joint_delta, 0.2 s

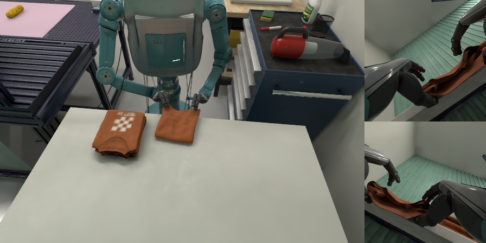R joints 39 20 -102 89 -95 -92 123, 424 -10 16, 95 28 -15, 17 -4 99, 49, tips 15 15 124, 21 77 125, 4 79 125. L joints -4 22 -31 95 27 47 -16, 449 116 14, 92 -35 -17, -17 5 -98, 68, tips 15 -9 124, 21 -104 125, 4 -78 125. Torso joints 243. Base. Camera 1119 -2 751, -64 6 -77, 8 100 1

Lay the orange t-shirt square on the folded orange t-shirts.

R499500499498499499501492t500504500i500495500m500495500 L501499499497499502501495t500496500i500500501m500505500 B500500500
